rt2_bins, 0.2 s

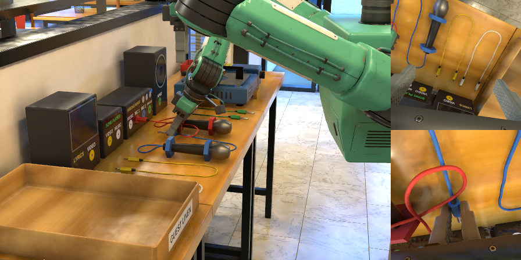R 551 -256 27, 49 -10 -87, 21 98 0, 13. L 501 -24 301, 0 0 -100, 0 100 0, 110. Base. Camera 398 1293 541, 5 -95 -31, -100 -5 0

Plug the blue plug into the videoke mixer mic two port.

0 131 120 153 128 128 128 254 128 128 128 128 128 128 0 128 128 128
